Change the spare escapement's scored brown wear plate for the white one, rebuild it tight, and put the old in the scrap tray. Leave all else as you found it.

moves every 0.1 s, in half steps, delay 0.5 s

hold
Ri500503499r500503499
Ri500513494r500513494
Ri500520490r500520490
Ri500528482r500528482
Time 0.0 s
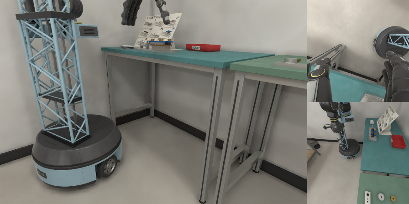C520 R493485450500600500414500552152t500408676i530590678m500590678r470590678e449361542

Ri500522485r500522485
Ri500515489r500515489
Ri500508494r500508494
hold
Rt500496498m500498500
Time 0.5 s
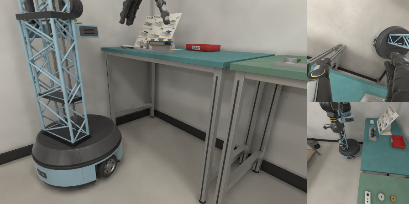C520 R493485450500600500414500552152t500408676i530605672m500590678r470605672e449361542

Rt500497497i500492507m500497500r500492507
Rt500502500i500483513m500479506r500484513
Rt500526509i500487510m500477506r500487510
Rt500530510i500480513m500477505r500481513
Rt500527508i500479512m500477503r500479512
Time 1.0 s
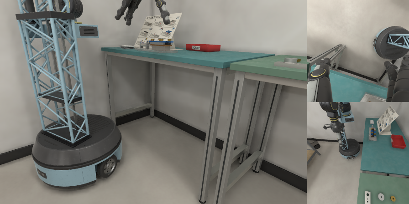C520 R493485450500600500414500552152t500407676i530624658m500590678r470624658e449361542

Rt500517504i500478511m500478502r500478511
Rt500511501i500478510m500481500r500478510
Rt500509500i500477508m500487499r500477508
Rt500508499i500477507m500491498r500477507
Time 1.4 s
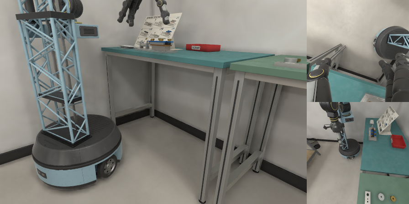C520 R493485450500600500414500552133t500415679i530610669m500571683r470610669e449361542

Rt500509499i500476505m500492498r500476506
Rt500509499i500476504m500492498r500476504
Rt500511498i500476502m500493497r500476502
Rt500512497i500476501m500494497r500476501
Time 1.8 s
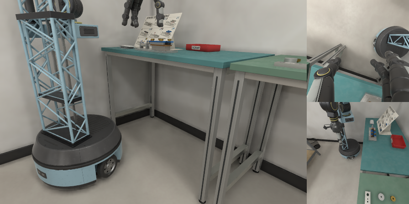C520 R493485450500600500414500552086t500438684i530585682m500547685r470585682e449361542

R500494506t500513496i500476499m500494497r500476499
R502488512500498500500t500514495i500476498m500495497r500476498
R505486536500494500500t500513495i500480497r500477497
R511492566500488500500t500509496i500485496r500480496
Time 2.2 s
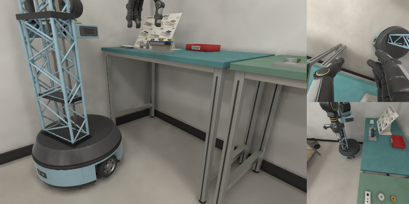C520 R493485450500600500414500552067t500447683i530556689m500537683r470557689e449361542

R516498599500480500500i500490497r500485496
R519500621500476500500i500492496r500490496
R519500631500474500500i500492496r500493496
R521498633500474500500i500493496r500494496
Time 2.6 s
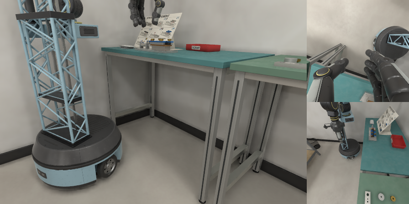C520 R493483453500600500413500550042t500464678i530525688m500529678r470525688e448360545

R521498633500474502500i500493496r500495496
R521500633500474502500i500494496r500494496e454476546
R521500635502474500500i500494496r500495496
R521498633502474500500i500495495r500494495
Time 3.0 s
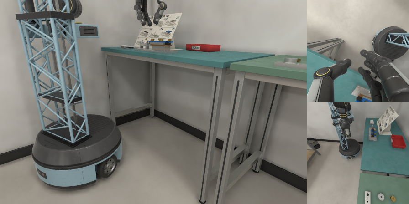C520 R496483473501600500407500538036t500470676i530514684m500528678r470510683e442355554

R521500633502474500500i500495495r500495495
R523502633500474500500i500495495r500495495
R521500631500476500500i500495495r500495495
R521498633502474500500i500495495r500495495
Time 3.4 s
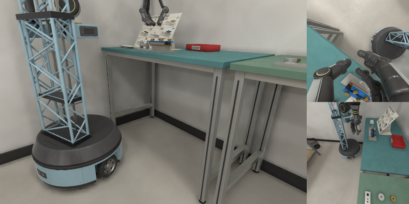C520 R501483500500600499402500520036t500469676i530506679m500529678r470503678e432349566

R521500635502474500500i500495494r500496495
R521500633502474500500i500496494r500496494
R519502633502474500500i500496494r500496494e491504532
R521506631502474500500i500497495r500496494e497506532
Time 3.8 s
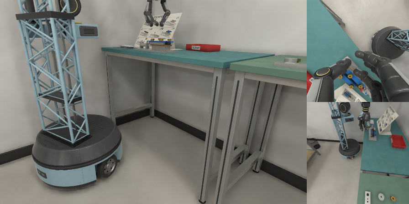C520 R506483531500600499400500499036t500469676i530499672m500529678r470495672e423346577

R518526609502480500500r500496494e511514534
R511552576r500497494e527524535
R507560538502496500500r500497494e531524525
R503548514r500497494e526516513
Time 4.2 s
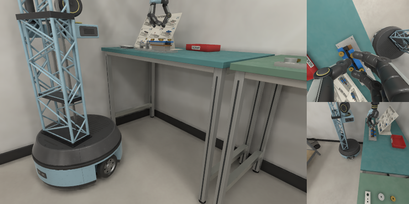C520 R510483559500600500402500480036t500469676i530493664m500529678r470490664e419346584

R500528500r500498494e518508503
R498516498r500498494e510504500
R500510498e504502500
R500508500e504502500
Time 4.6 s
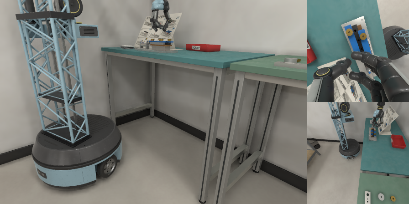C520 R512490576500600500404500471036t500469676i530491661m500529678r470486658e422349590

Re502502500
hold
hold
R498500498
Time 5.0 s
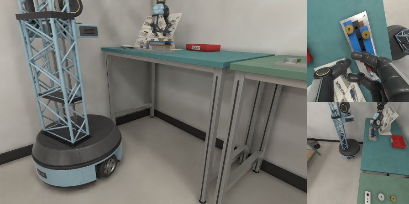C520 R513496577500600500404500470036t500469676i530491661m500529678r470483650e426352592

R498504494
R498508490
R498514488
R500518488
R500518492
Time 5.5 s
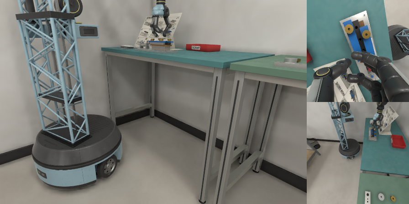C520 R513496577500600500404500470036t500469676i530491661m500529678r470483649e426352592

R500516496
R500510500
hold
hold
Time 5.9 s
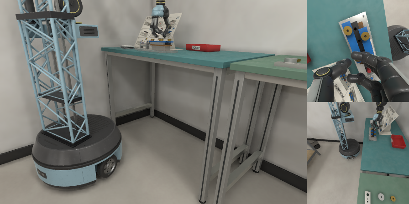C520 R512498575500600500404500470036t500469676i530491661m500529678r470483649e427352592

hold
Rt500510500m500488500
hold
hold
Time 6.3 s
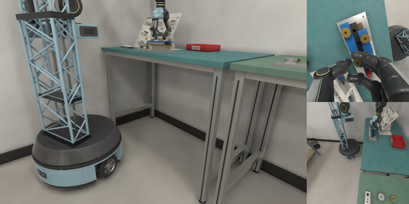C520 R512501574500600500404500471036t500469676i530491661m500529678r470483649e430354592

hold
Rt500504500m500493499
Rt500505499m500491498
Rt500507499m500488497
Rt500508498m500486496
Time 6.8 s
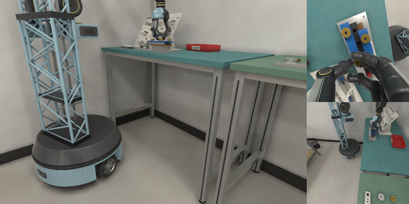C520 R512501574500600500404500470020t500477676i530491661m500520679r470483649e430354592

Rt500510497m500484494
Rt500510496m500483493
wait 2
R500502500500460500500
R500500500500420500500
R500500500500400500500t500501500m500498499
R500500500500398500500t500502499m500496498
R500500502500398500500t500503498m500495497
R500500500500400500500t500504498m500492496e504490454
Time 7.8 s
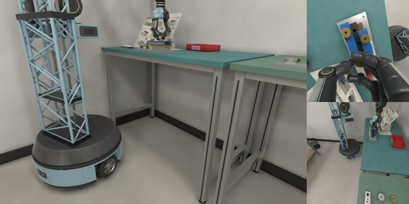C520 R512501574500600500405500468017t500479676i530491661m500518679r470483649e430354592

R500500500500400500500t500506497m500489495
R500500500500400500500m500486495
R498500502500400500500
R498500500500400500500
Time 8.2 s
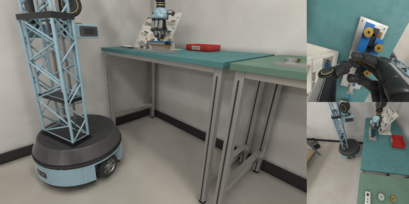C520 R513501574500600500449500414019t500478677i530491661m500519679r470483649e430352585

R500500500502400500500t500501501m500496500
R500500502502400500500t500502501m500494500
R498500502500400500500m500492500
R498500502500400500500t500505501m500489499
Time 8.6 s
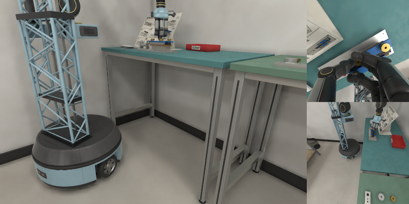C520 R513501574500600499519500402017t500478675i530491661m500519678r470483649e431350577

R498502500500400500500t500506500m500486497
R498502500500400502500t500506499m500484494
R498504500500400502500e510502460
R498504500500398500500t500501497m500497497
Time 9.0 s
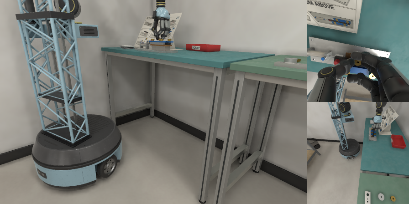C520 R513501574500600500580500439018t500478676i530491661m500520679r470483649e432350570

R498504500500398500500t500501495m500498497
R498504500500400500500t500502493
R500502500500400502500t500502494m500495496
R498500500500400500500t500503497m500492496
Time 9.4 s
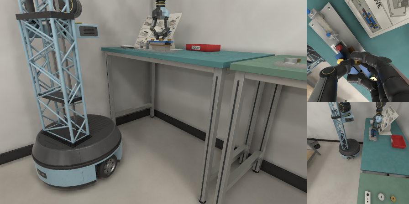C520 R513501574500600500599500517016t500479678i530491661m500518680r470483649e433349561

R498500500500400500500t500503501m500489496
R498500500500400500500
R498500498500402500500e508508456
R500500498500428500500t500498506m500498503
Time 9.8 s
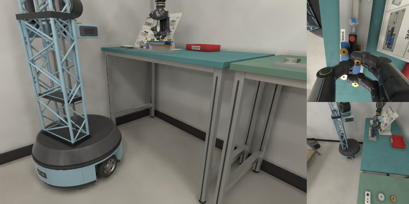C520 R513501574500600500569500572018t500479673i530491661m500520678r470483649e433350556

R500502498t500499507m500497503
R500504500500494502500t500500506m500495502
Rt500499505m500495501
Rt500500501m500495499
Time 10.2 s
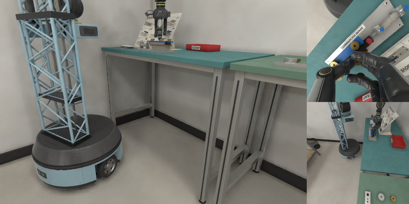C520 R512501574500600500494500600013t500480673i530491661m500517677r470483649e435351547

Rt500494501m500502500
Rt500483497m500511499
Rt500488495m500510499
Rt500487495m500511499
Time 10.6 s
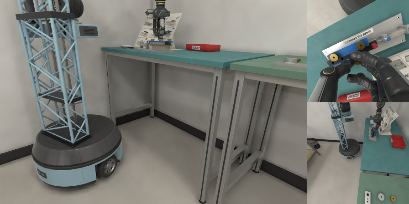C520 R513500574500600500480500598015t500479680i530491661m500517680r470483649e435351544

Rt500496498m500505499
Rt500502500m500501500
Rt500506500m500498499
Rt500507500
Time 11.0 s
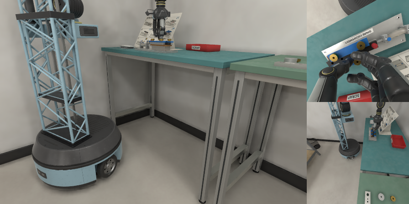C520 R513501574500600500480500598033t500468679i530491661m500524680r470483649e435351544

hold
hold
hold
R500498500500512500500
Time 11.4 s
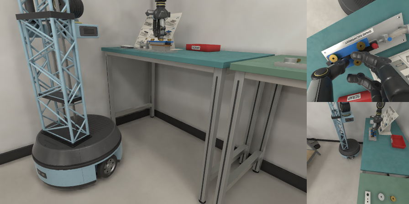C520 R512501574500600500480500598041t500465676i530491661m500529679r470483649e435351544

R500494500500530500500t500501500
R500494500500560500500
R500494500500586500500
R500498500500598500500
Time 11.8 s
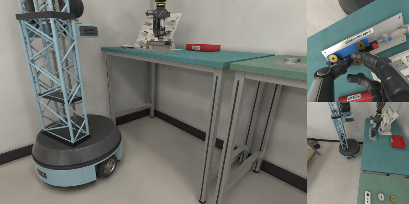C520 R512501574500600500480500598033t500470676i530491661m500527678r470483649e435351544

R500498500500598500500
R498498500500596500500
R500500500500596500500
R500500500500596500500
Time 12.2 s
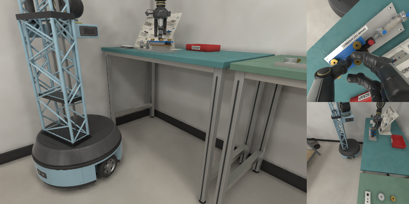C520 R512500574500600500520500598033t500471676i530491661m500527678r470483649e434350549

R500500500500596500500e495500528
R498500500500596500500
R498500500500598500500
R500500500500596500500
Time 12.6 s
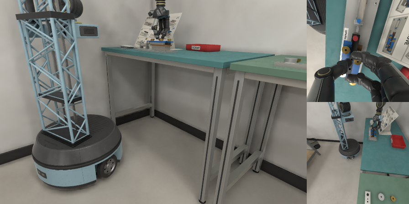C520 R512500574500600500579500561033t500471676i530491661m500527678r470483649e433349556

R500500500500596500500
R500500500500596500500
R500500500500596500500e499502528
R500500500500596502500
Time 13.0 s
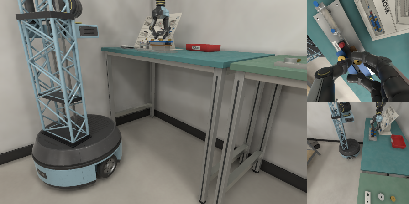C520 R512500574500600500600500496033t500471676i530491661m500527678r470483649e431349563

R500500498500598502500
R500502500498598500500
R500506502498598500500
R500508500500592500500
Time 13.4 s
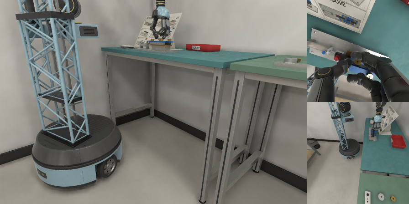C520 R512500574500600501579500439033t500471676i530491661m500527678r470483649e431349568

R500506500500560500500
hold
hold
hold
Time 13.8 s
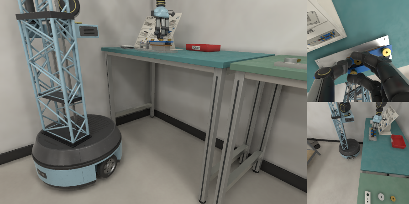C520 R512500574500600500511500401033t500471676i530491661m500527678r470483649e431350577

Rt500508500m500490500
hold
hold
Rm500494500
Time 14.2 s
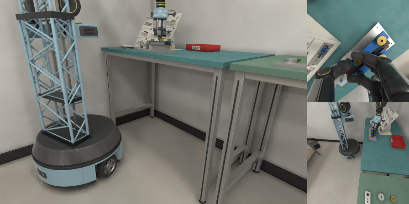C520 R512501574500600500485500401033t500471676i530491661m500527678r470483649e431351579

Rt500504499m500491498
Rt500505498m500488497
Rt500507498m500486496
Rt500508497m500484495
Rt500509496m500482493
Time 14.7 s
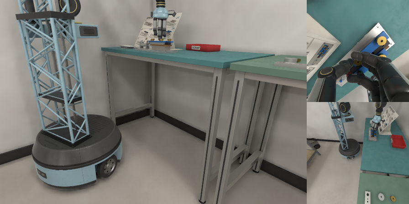C520 R512501574500600500485500401018t500478676i530491661m500519679r470483649e431351579

Rt500510496m500481492
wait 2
R500502502500462500500e503498480
R500502502500422500500
R500500500500402500500
R500500502500400500500
R500500502500400500500t500501501m500497499
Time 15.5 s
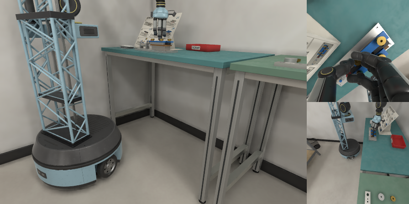C520 R512501574500600500485500401017t500479676i530491661m500518679r470483649e431351579

R500502502502400500500m500495498
R498502502502400500500m500493497
R498500502500402500500t500503500m500490496
R498500502500402500500t500504499m500487495
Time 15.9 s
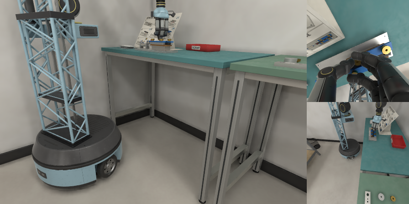C520 R512501574500600500529500404016t500479676i530491661m500518679r470483649e431350574

R500502502500400500500t500504498m500485494e508500460
R498502500500400500500
R498502500500402500500
R498502500500402500500t500502499m500497500
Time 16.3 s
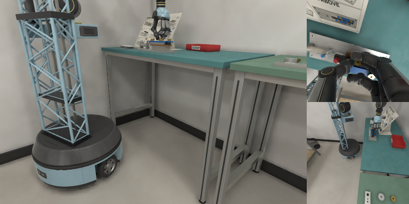C520 R513501574500600500585500447018t500478677i530491661m500520679r470483649e432349568

R498500500500402502500t500503498m500495500
R498500500500400502500t500504498m500494500
R498502500500400500500t500505498m500491499
R498502500500402500500t500506498m500489498
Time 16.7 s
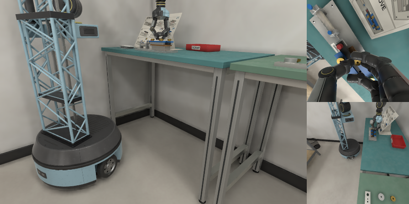C520 R513501574500600500599500515017t500478677i530491661m500518678r470483649e433349561

R498502500500402500500t500508498m500488496
R500502500500402500500e508508456
R500502498500402500500t500501500m500499498
R500502498500402500500t500502500m500498497
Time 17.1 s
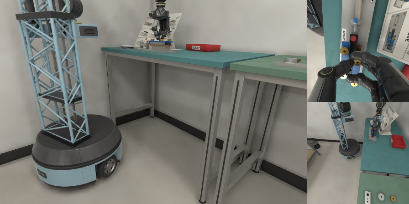C520 R513501574500600500565500576018t500478676i530491661m500519679r470483649e434350554

R500502500500402500500t500503500m500498497
R500502500500400500500t500504500m500495496
R500502500500398500500t500506499m500493497
R502502500500398500500t500507498m500492497
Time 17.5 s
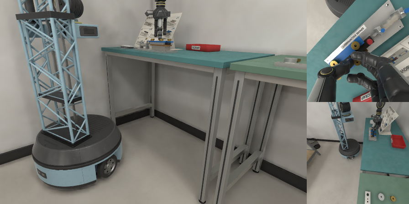C520 R512501574500600500500500600016t500478676i530491661m500517679r470483649e435351547

R500502502500400500500
R500502502500430500500e510516460
hold
Rt500500499m500499502
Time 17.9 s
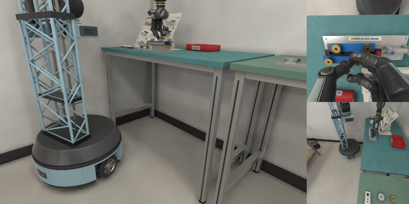C520 R512501574500600500434500575017t500478677i530491661m500518677r470483649e436352538

Rt500499499m500497503
Rt500492499m500504502
R500504500500500500500t500482498m500511499
Rt500480498m500509498
